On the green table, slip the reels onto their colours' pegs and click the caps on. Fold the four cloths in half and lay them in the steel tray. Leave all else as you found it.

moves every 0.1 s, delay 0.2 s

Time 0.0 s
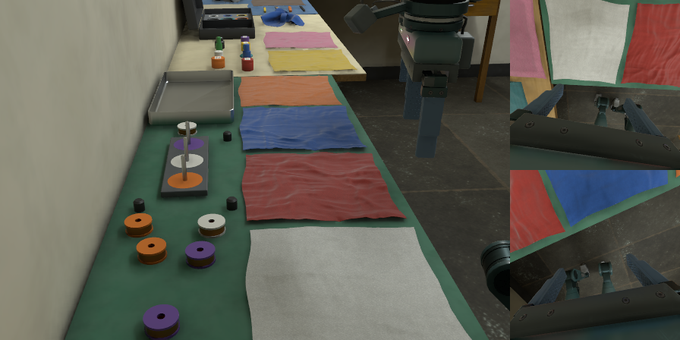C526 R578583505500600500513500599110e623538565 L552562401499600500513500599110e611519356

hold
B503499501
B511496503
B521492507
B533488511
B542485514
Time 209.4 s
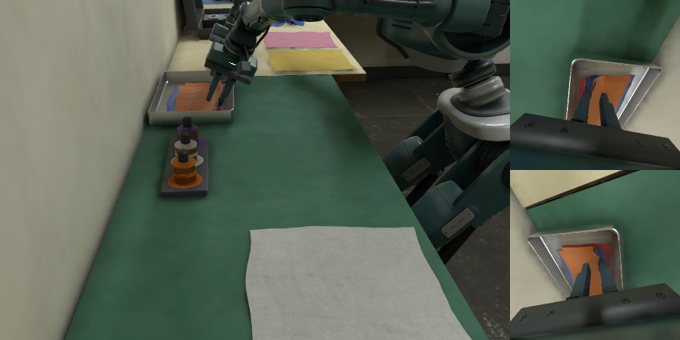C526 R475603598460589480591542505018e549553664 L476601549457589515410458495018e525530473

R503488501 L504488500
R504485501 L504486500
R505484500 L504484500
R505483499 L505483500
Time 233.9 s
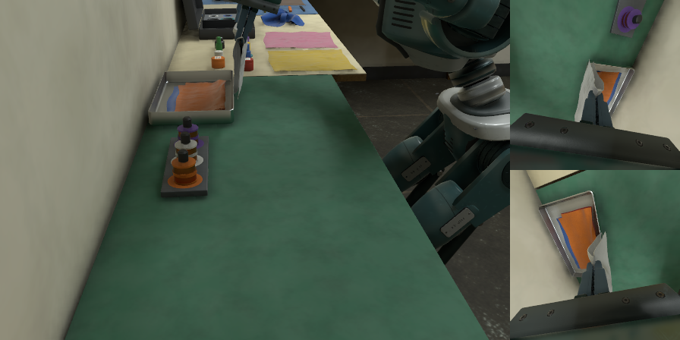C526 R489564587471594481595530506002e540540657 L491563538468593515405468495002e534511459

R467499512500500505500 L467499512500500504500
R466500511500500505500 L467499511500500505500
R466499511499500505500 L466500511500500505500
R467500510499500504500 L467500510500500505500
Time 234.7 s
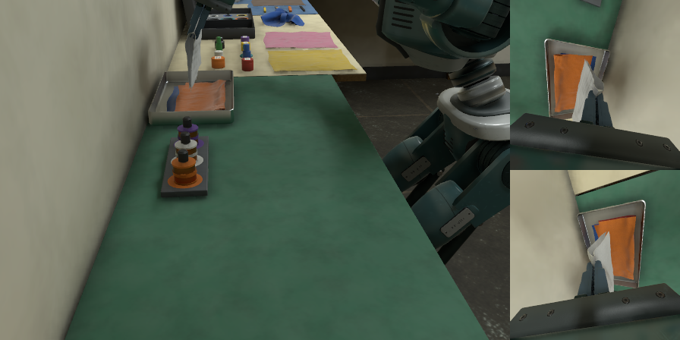C526 R462564595461590480591541506002e536541653 L464563547458589515409458495002e527516475

R477505500 L477506499500500503500
R479506500500500503500 L479506499500500503500
R482507499 L483507500500500503500
R487509499500500502500 L487509500
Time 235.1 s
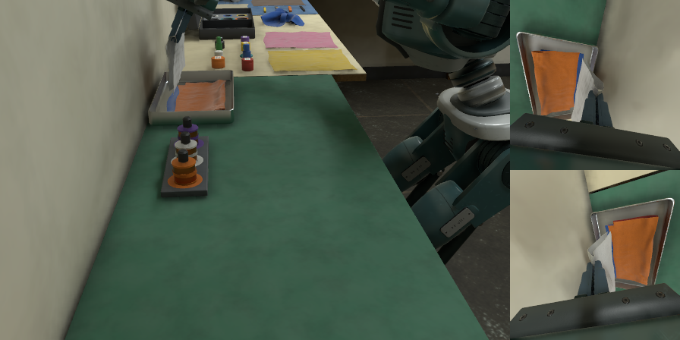C526 R452566596457588480589545506002e533542649 L454565547454588515411454495002e526519480

R490510499500500502500 L490510499500500502500
R493510500 L493510499
R495509500 L496509501
R497508500500500501500 L497508500
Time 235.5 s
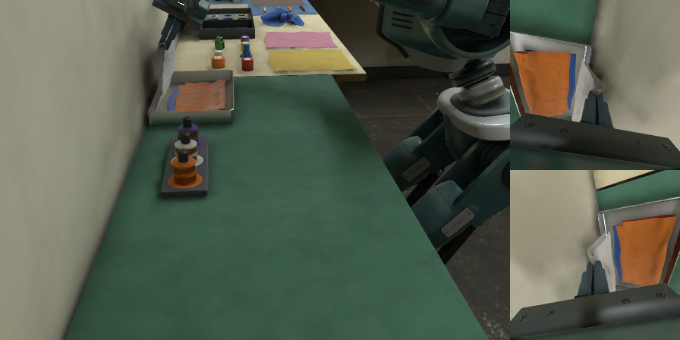C526 R447571595455587480588547506002e531544647 L449569546452586515412452495002e525522481

R497507500 L497507500500500501500
R498504500 L498505500
R499503500 L499503500
hold
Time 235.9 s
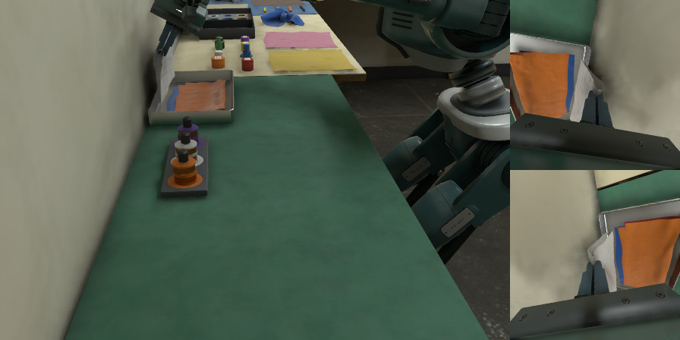C526 R446573595454587480588548506002e531545647 L448572546451586515413451495002e524524482

hold
hold
hold
hold
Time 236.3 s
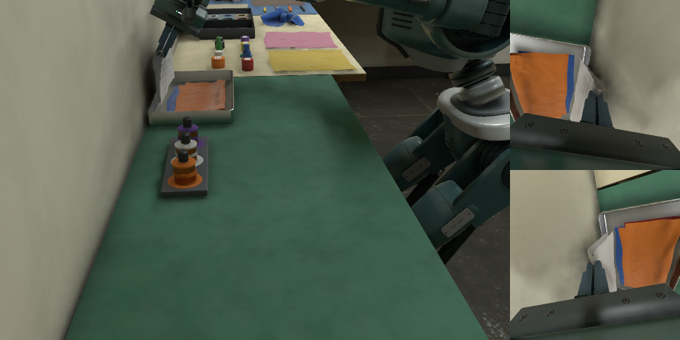C526 R446574595454587480588548506002e531545647 L448572546451586515413451495002e524524482

hold
hold
hold
hold
R501501500 L502501500
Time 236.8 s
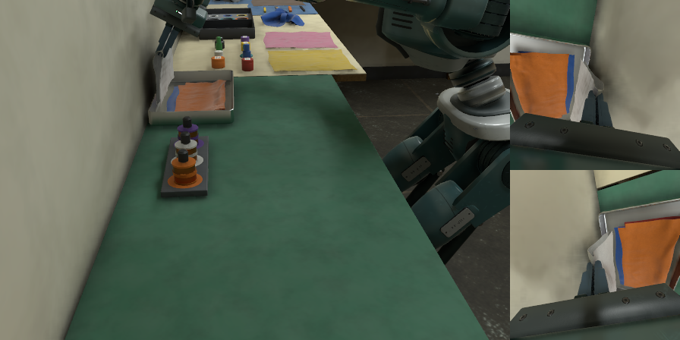C526 R446573595454587480588548506002e531545647 L448572546451586515413451495002e524524482

R503503500 L503503500
R505506500 L504506500
R506508500500500501500 L505508500500500501500
R506508500 L507509500
R507509501499500502500 L507509500500500501500
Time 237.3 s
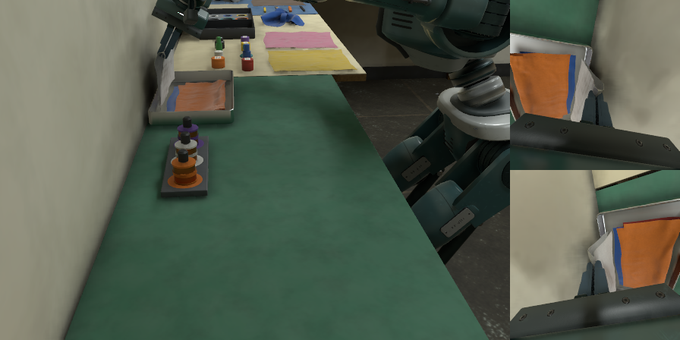C526 R447575595454587480588548506002e533547649 L449574547451586515413451495002e524524480

R508510501 L508509501500500502500
R510510501500500502500 L510510501
R512509500500500502500 L513510500500500502500e502495493
R515511501500500502500 L514510500500499502500e502495493
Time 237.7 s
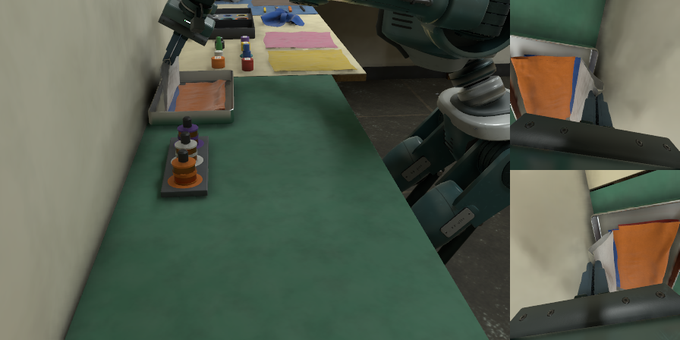C526 R451579596452585479587550505002e536549652 L453578547449585515414449495002e525525478

R515511501500500502500 L515510501
R515512501 L516512501
R515513501 L516513501
R516513500 L515513501
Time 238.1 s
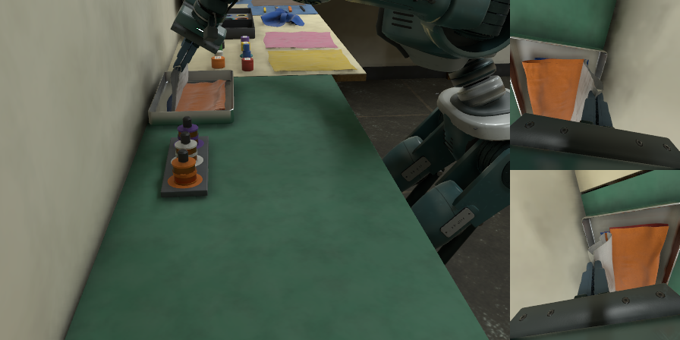C526 R457583596450584480585552505002e540551657 L459582547447584514415447495002e525523475

R515513501 L515513501
R514513501 L515513501
R513513501500500499500 L514513501
R513513501500500498500 L513513501500500499500
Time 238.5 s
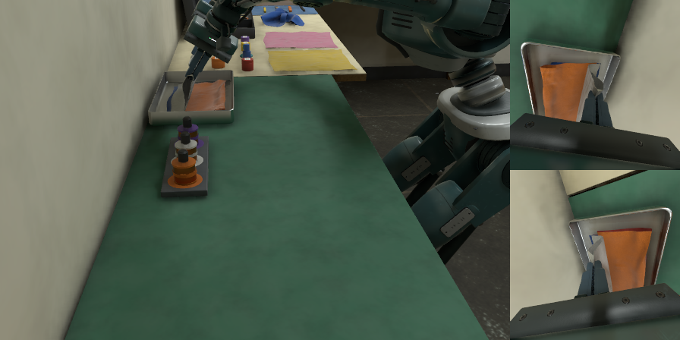C526 R463589596450584480585552505002e545553660 L465588548447584515415447495002e525525473

R512514501500500497500 L512514500500500498500
R511514501500500497500 L511514500500500497500
R511514500500500497500 L511514500500500497500
R511513500501500498500 L511513501500500497500
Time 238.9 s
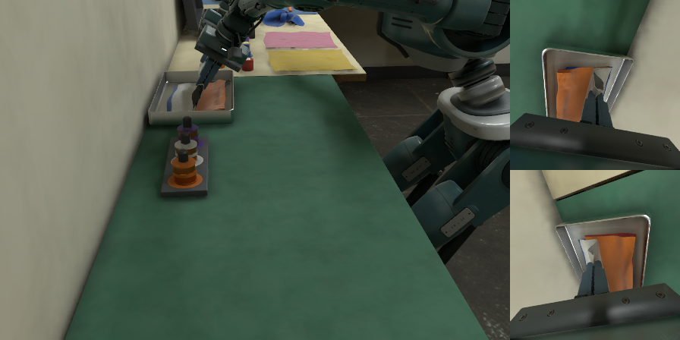C526 R468594597452585480587550505002e547554662 L470593548449585515414449495002e525527473

R510512501501500497500 L510512501500500497500
R509511501500500497500 L508511501500500497500
R507510501500500496500 L507509500500500497500
R506508500500500496500 L507508500500500496500
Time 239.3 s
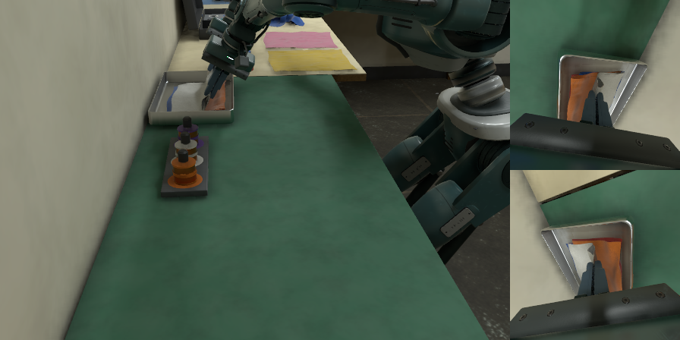C526 R473600597456587480588546506002e549555663 L475599548453587515412453495002e525529473

R505506499500500497500 L505506500
R504504500500500498500 L503504500500500498500
R502502500 L502502500
L501500500
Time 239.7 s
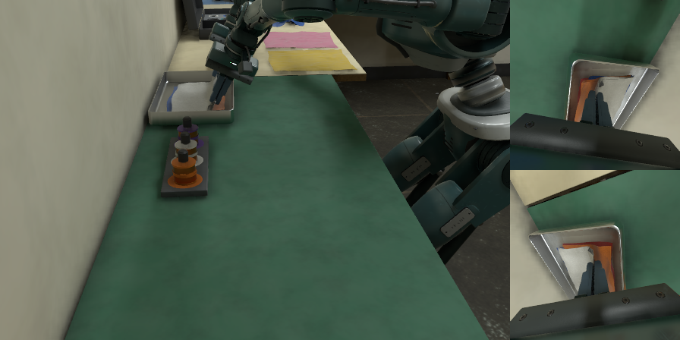C526 R475603597460589480591542506002e549556663 L477602548456589515410457495002e525530473

hold
hold
R498499500 L497499500
R496498500500500500510 L495498500500500500510
R495497499500500500508e496496498 L495498500500501499508
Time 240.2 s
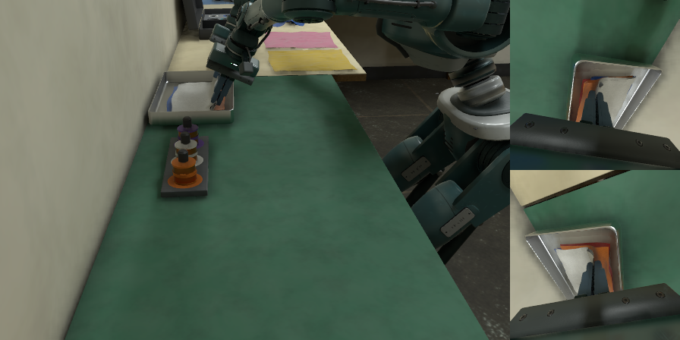C526 R475603597460590480591542506002e549556663 L477602548457589515410457495002e525530473

R495497499500500500515 L496498500500500499515
L498499500500500500500
hold
hold
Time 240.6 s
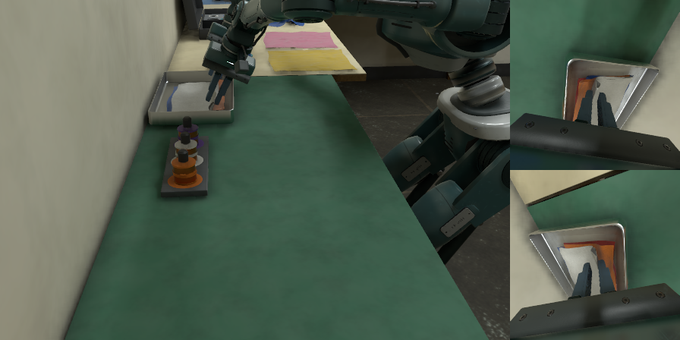C526 R473602597460590480591542506019e547555662 L475601548458589515409458495018e524530473

L500499499
R501498501 L500497500
R502495501 L501494500
R503490500 L503491500
R503488500 L504488500
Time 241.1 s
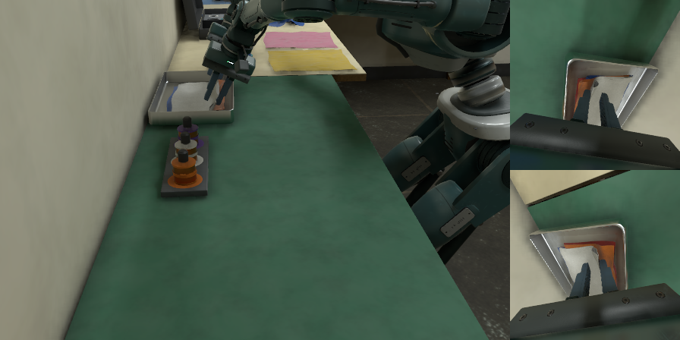C526 R474602597460590480591542506019e548555662 L475600548458589515409458495018e525530473

R504485500 L504485500
R505484500 L504484501
R505482500 L504483501
R504484500 L505484500
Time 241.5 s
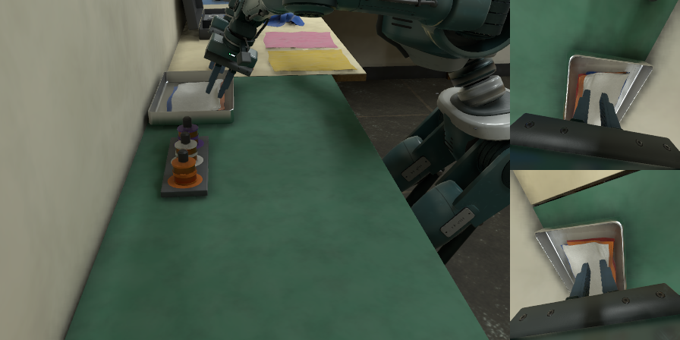C526 R475596597460590480591542506019e548553663 L477595548457589515410458495018e525526472

R503490500 L503490500
L501496500
hold
hold
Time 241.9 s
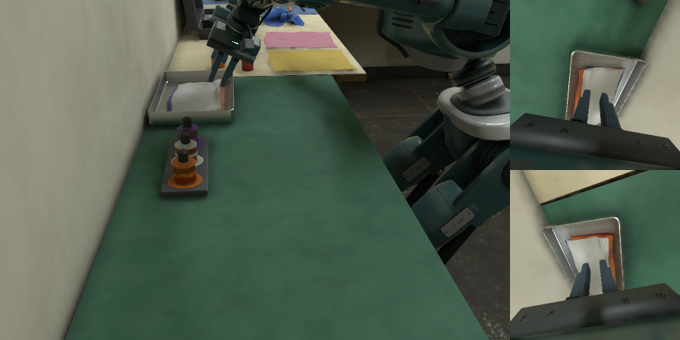C526 R477591597460590480591542506019e548551664 L479590548457589515410458495018e526524471

R501498500500500499500 L502499499500500500503
R504496500500500499508 L505496498500500499510e502494497
R508493500500500498500 L510492495501500497500e504491493
R513490500500500497519 L514488493501500496512e505491490
